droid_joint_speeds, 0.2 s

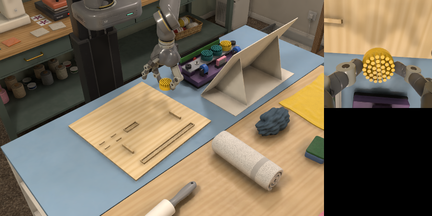R joints -52 61 -67 110 -95 -74 -37, 557 23 955, -6 -1 -100, -97 -24 6, 47, tips 0 -37 175, 30 94 176, 0 34 178, -30 94 176. Torso joints 848. Base. Camera 1562 -632 1808, -65 41 -64, 56 83 -4

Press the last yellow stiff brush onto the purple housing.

[-0.57, -0.13, -0.12, 0.18, -0.06, 0.03, 0.07, 0.78, 0.000, 0.000, 0.000, 0.000, 0.000, 0.000, 0.000, 0.000, 0.000, 0.000, 0.000, 0.000, -0.005, 0.000, 0.000, 0.00]
